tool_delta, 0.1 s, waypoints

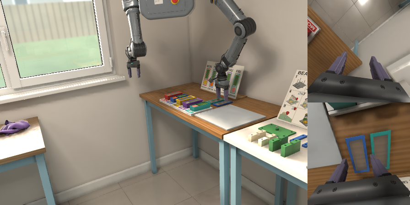R 428 548 1720, 0 100 0, -46 0 89, 64. L -191 406 2031, 0 100 0, -92 0 39, 66. Base. Camera 1400, -3 30 95, 100 9 0

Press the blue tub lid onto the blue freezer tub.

R498500508501500500500 L500501500500501500500 B500500500
